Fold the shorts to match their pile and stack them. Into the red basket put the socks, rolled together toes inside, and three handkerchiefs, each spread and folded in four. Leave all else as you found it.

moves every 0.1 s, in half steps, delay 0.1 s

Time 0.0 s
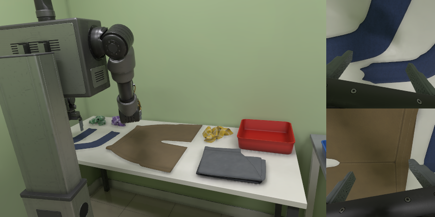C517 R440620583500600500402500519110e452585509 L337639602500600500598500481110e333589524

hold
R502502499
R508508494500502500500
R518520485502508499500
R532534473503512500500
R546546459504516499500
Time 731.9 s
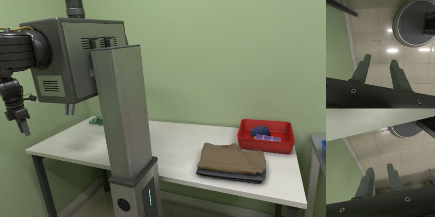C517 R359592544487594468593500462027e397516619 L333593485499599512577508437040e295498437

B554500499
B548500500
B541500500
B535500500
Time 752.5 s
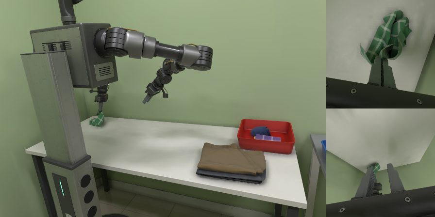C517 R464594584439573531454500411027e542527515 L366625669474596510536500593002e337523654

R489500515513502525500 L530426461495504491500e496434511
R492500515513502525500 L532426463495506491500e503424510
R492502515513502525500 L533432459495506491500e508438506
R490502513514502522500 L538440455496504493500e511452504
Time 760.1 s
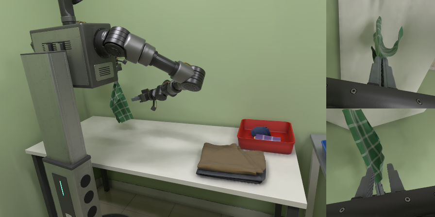C517 R445591600415524547452500412027e532550515 L413570630500600499459499409002e361477650

L500498500
L500500500500498500500
hold
hold
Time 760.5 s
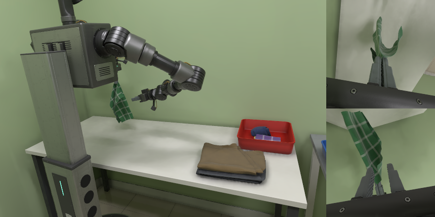C517 R445591600415524547452500412027e532550515 L413569631500600500466500406002e361475650

hold
L499500498
hold
R492496506501496502507
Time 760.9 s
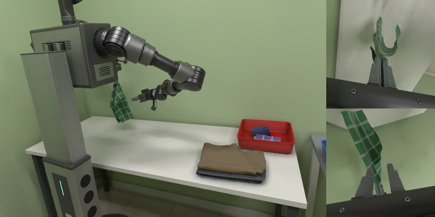C517 R445591600415524547452500412027e532550515 L413569630500600500466500406002e361475650

R477492525502488506500
R464490541505482509500
R457488549503478510500
R457488549503478510500
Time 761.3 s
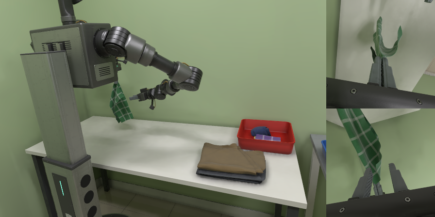C517 R440590605410519540459500409034e530551522 L413569630500600500466500406002e361475650

R456486547503478510500
R466490537505482509500
R480494520
R494498505
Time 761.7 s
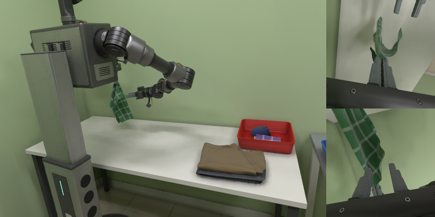C517 R432588614405512528472500404034e523552537 L413569631500600500466500406002e361475650

R500500500500500500500
hold
hold
hold
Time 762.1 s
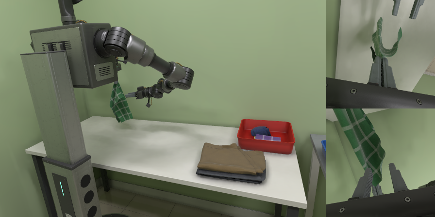C517 R432588614405512527473500404034e522552538 L413569630500600500466500406002e361475650

hold
hold
hold
hold
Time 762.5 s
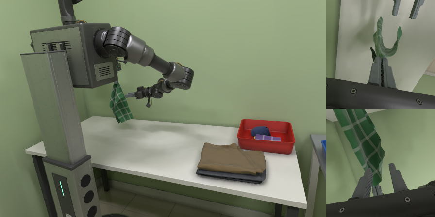C517 R432588614405512527473500404034e522552538 L413569630500600500466500406002e361475650

hold
L500500500
hold
hold
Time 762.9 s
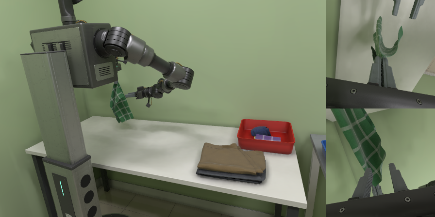C517 R432588614405512527473500404034e522552538 L413569630500600500466500406002e361475650

hold
R500500500
hold
hold
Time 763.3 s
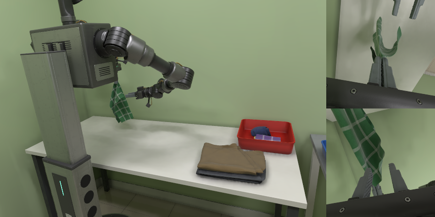C517 R432588614405512527472500404034e522552538 L413569630500600500466500406002e361475650

hold
hold
hold
hold
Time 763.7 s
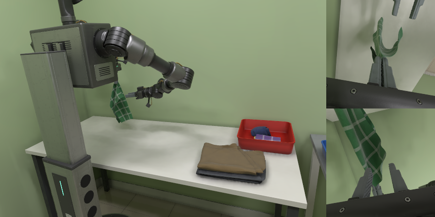C517 R432588614405512527472500404034e522552538 L413569630500600500466500406002e361475650

hold
hold
R478502508500498500500
R458504515500496500500
R443506519500494500500
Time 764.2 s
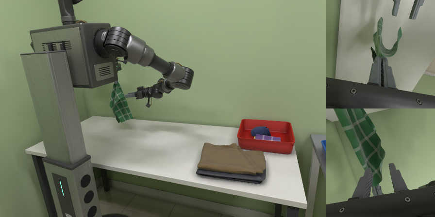C517 R431588615404512527473500404034e521553539 L413569630500600500466500406002e361475650

R446506519e470506539
R463504512
hold
R500500500500500500500
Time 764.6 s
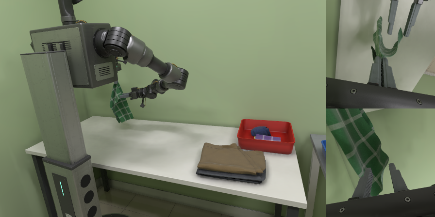C517 R421589618404512524476500403034e515554546 L413570631500600499466500406002e361475650

hold
hold
hold
hold
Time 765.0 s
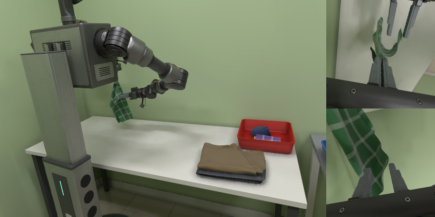C517 R421589618404512524476500403034e515554546 L413569630500600500466500406002e361475650

hold
R500498497
hold
hold
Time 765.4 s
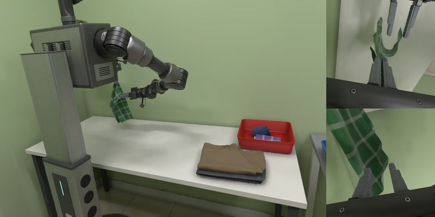C517 R421589618404512524476500403034e515554546 L413569630500600500466500406002e361475650

hold
hold
hold
hold
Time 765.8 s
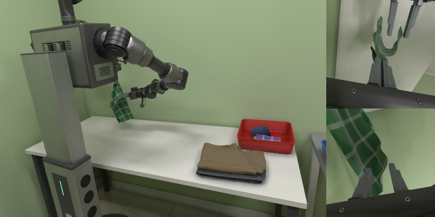C517 R421589618404512524476500403034e515554546 L413569630500600500466500406002e361475650

hold
R500500500
hold
hold
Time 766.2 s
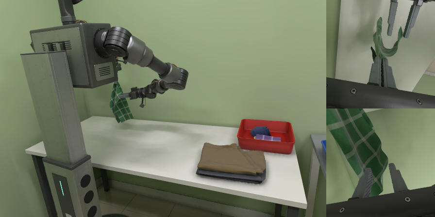C517 R421589618404512524476500403034e515554546 L413569630500600500466500406002e361475650

hold
hold
hold
hold
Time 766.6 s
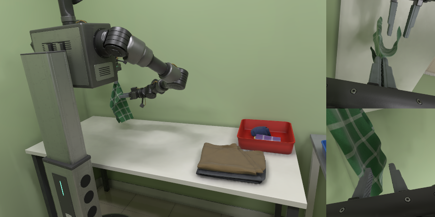C517 R421589618404512524476500403034e515554546 L413569630500600500466500406002e361475650

hold
hold
hold
hold
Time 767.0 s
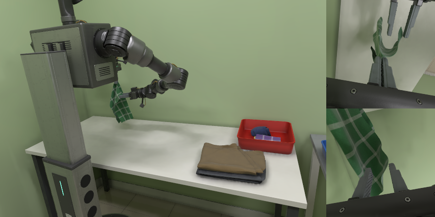C517 R421589618404512524476500403034e515554546 L413569630500600500466500406002e361475650

hold
R500500500500500500466
hold
hold
hold
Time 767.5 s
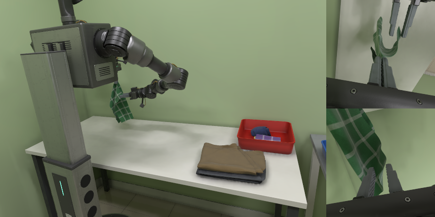C517 R421589618404512524476500403016e515554546 L413569630500600500466500406002e361475650

hold
hold
hold
hold
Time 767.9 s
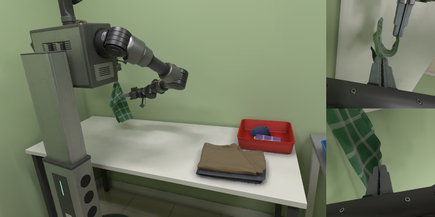C517 R421589618404512524476500403002e515554546 L413569630500600500466500406002e361475650

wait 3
R502498499500500497500 L499500498500500497500
R509488495496502485500 L497504497495502488500
R517476489492506472500 L496510495491502476500
R521468485489508465500 L492512496488504471500
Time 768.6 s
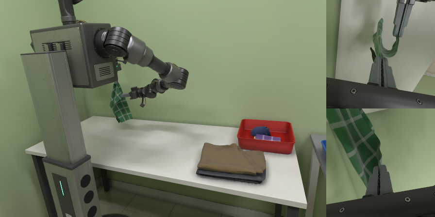C517 R422589618404515524475500403002e516553546 L413570630503600499466500406002e359476651

R523470484489508462500 L491512495489504468500
R524468485488508461500 L491512492489506468500
R526468484489508462500 L495512491487506469500e408542512
R524470485489506465500 L502512490487504469500
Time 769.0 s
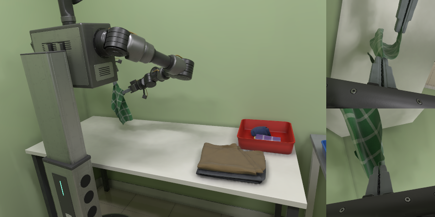C517 R427582614414543528469500405002e526537547 L412573629526596490462500407002e337486655

R520474486487506469500 L510512487487504472500
R517476489487506469500 L516514484488504473500
R517476489488506471500 L516512484489504475500
R518476487488506471500 L516512484488502473500
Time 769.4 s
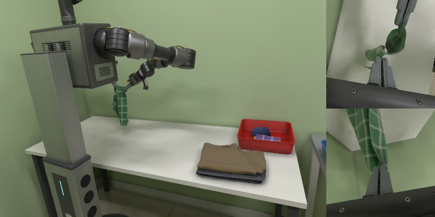C517 R431576612427563528464500407002e527525552 L414575626542588481459500409002e327495656

R520474486488506471500e489420540 L514512483487504475500
R517474486487506469500e487420540 L514514483487504475500
R517474486487504469500e479422541 L516512484488504473500
R517478489486504470500e470428546 L518510485488502473500
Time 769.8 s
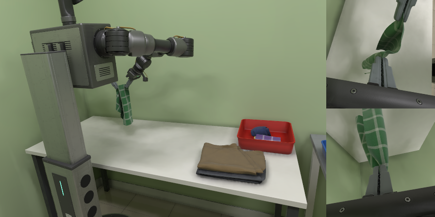C517 R434571609443578525460500408002e525510559 L417578623556578472457499410002e319505654

R518482490484504469500 L523508481489502475500
R517486489484504469500 L525508479488502476500
R517484489486504468500 L527506480489502478500e494540492
R517486489486504468500 L526508478489502478500e498542491
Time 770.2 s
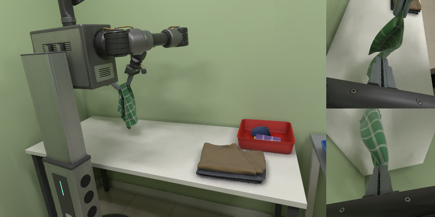C517 R437568608458589519458500409002e520500565 L421579620566567467456500410002e316513653

R517482489484504469500 L526506478488502476500e498540491
R517482489484504469500e441428536 L525508479488502476500e497546490
R517482489484504469500e435418531 L526508481488502476500
R512488490484502469500e428418529 L523506481489502478500
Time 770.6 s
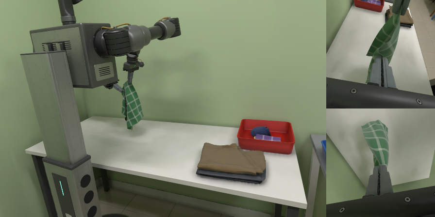C517 R441565605479597510455500410002e510487573 L426581616575553461454500411002e315521652

R511492491486502470500e421426527 L521506482489502481500
R510492494486502470500e417432525 L520504483490502482500
R510492494484504472500e414440522 L520504483490500482500
R510492494484504472500e412446519 L520504483490500482500
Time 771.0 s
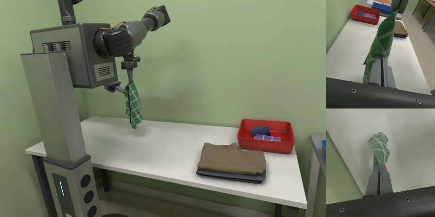C517 R444563604502600499454500411002e491469579 L431582612581538456452500412002e316531649

R510492494484502472500e408454517 L520504483490500482500
R509490495484502469500e408466517 L520504483490502482500
R508490494485502473500e412476514 L517504483491502484500
R505494496490502482500 L512502490495500488500
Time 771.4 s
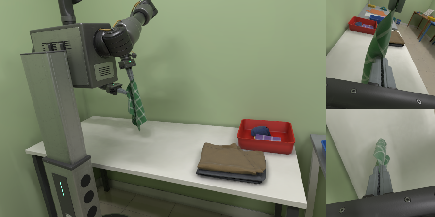C517 R446561602522597488452500412002e473461582 L435583609585525453452500412002e319538647

hold
hold
hold
hold
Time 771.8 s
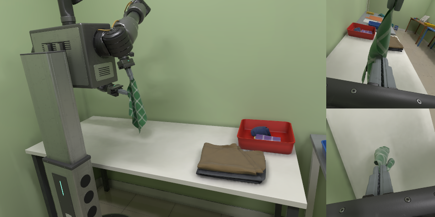C517 R446561602527595485452500413002e470461583 L436583608586521453452500412002e319540646

hold
R500500500
hold
hold
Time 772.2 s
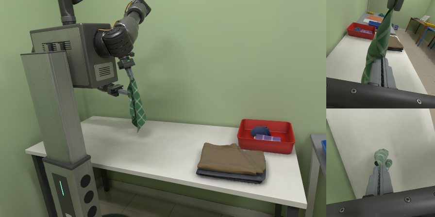C517 R446561602527595485452500412002e470461583 L436583608586521453452500412002e319540646

hold
hold
L499500498497500497526
R499500498 L496500501495500494500
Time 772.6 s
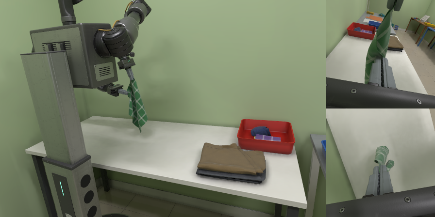C517 R446561602527595485452500412002e471461583 L436583608586521453452500412002e319540646

L493506504496500493500
L488510507498500494500
L485512507498500494500
L482514510496500495500
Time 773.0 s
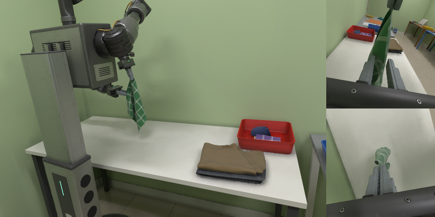C517 R446561602527595485452500412002e471461583 L434584609586516452452500412028e317542644

L470530514495500494500
L457546523495500491500
L448556528494500490500
L446558529494500487500
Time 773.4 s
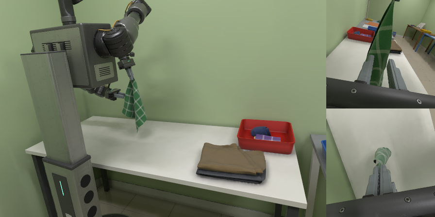C517 R446561602527595485452500412002e471461583 L429590612587511452452500412028e314545642

L448560528494500490500
L449566527495500491500
L452568527495500491500
L455572524495500491500
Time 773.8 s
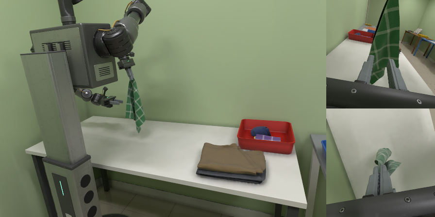C517 R446561602527595485452500412002e471461583 L417603618587502452452500413028e310554636

L463578521495500491500
L473576515495500491500
L487552506
L497522503
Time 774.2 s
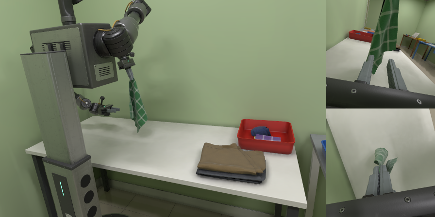C517 R446561602527595485452500412002e471461583 L410617622587496451451500413028e313562630

hold
hold
hold
L500500500
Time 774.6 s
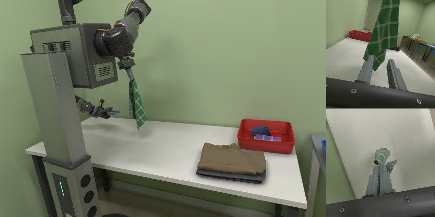C517 R446561602527595485452500412002e471461583 L410619622587495451451500413028e315564628

hold
hold
hold
hold
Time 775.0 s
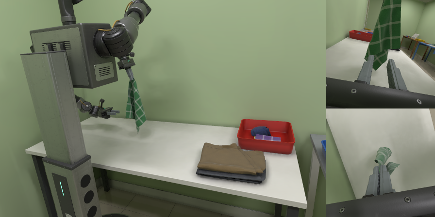C517 R446561602527595485452500412002e471461583 L410619622587495451451500413028e315564628

hold
hold
hold
hold
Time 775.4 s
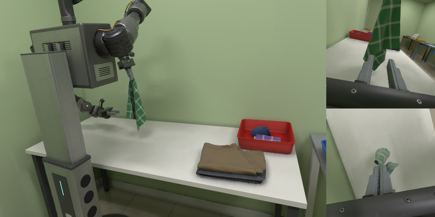C517 R446561602527595485452500412002e471461583 L410619622587495451451500413028e315564628

hold
hold
hold
hold
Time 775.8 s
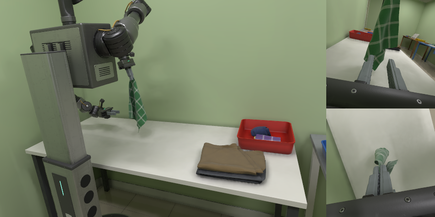C517 R446561602527595485452500412002e471461583 L410619622587495451451500413028e315564628

hold
hold
hold
hold
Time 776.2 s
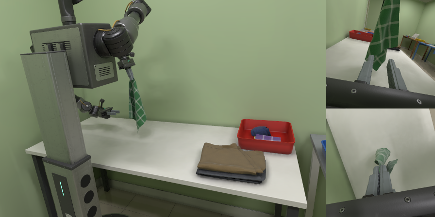C517 R446561602527595485452500412002e471461583 L410619622587495451451500413028e315564628

hold
hold
hold
hold
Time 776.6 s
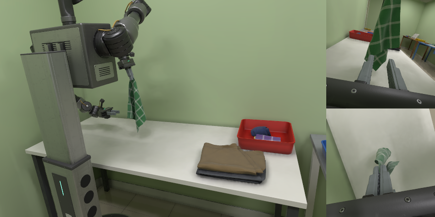C517 R446561602527595485452500412002e471461583 L410619622587495451451500413028e315564628

hold
hold
hold
hold
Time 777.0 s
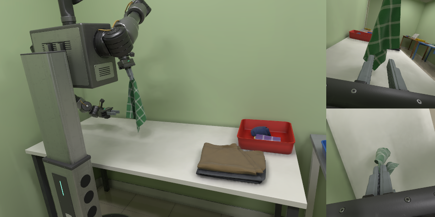C517 R446561602527595485452500412002e471461583 L410619622587495451451500413028e315564628

hold
hold
hold
hold
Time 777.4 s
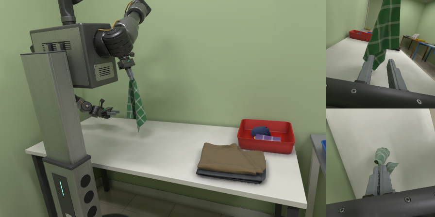C517 R446561602527595485452500412002e471461583 L410619622587495451451500413028e315564628

hold
hold
hold
hold
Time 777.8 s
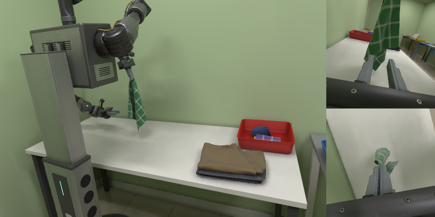C517 R446561602527595485452500412002e471461583 L410619622587495451451500413028e315564628

hold
hold
R503500503500512500500 L503500495500494500500
R504500505500526500500 L508498491500488500500
R505500506501534502500 L509498489500484500500
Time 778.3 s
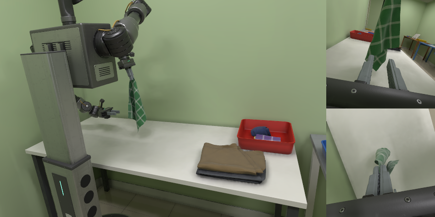C517 R447561602526595484448500415002e471461583 L410620622588495453453500412028e314564628

R505500506501534502500e506498498 L509498489500484500500
R505500506501534502500e500490494 L509500489500484500500
R504498507501534502500e503494497 L511498488500484500500e487508488
R504498507501534502500 L509498489500484500500e490506488
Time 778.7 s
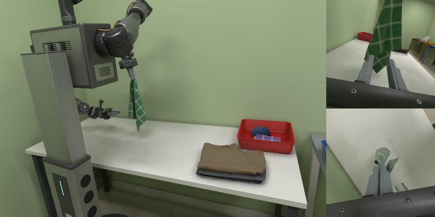C517 R447561604521595479429500429002e472461583 L412619620593495463463500407028e310566625

R504500507501534502500 L508498488500484500500
R505502506501534502500 L509500489500484500500
R505500506503534500500 L509498489500484500500
R504498507503534500500 L509500489500484500500
